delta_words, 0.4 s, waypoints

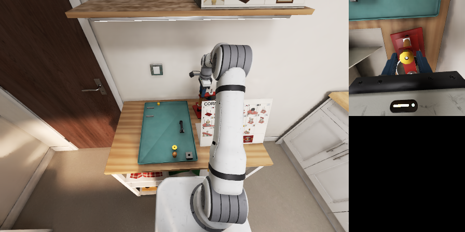R 190 579 699, 0 100 0, -10 0 99, 42. Base. Head -2 50. Camera 1638, 0 76 65, 100 0 0

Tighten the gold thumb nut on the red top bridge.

R near 1 tipaway 0 close 40 B500500500
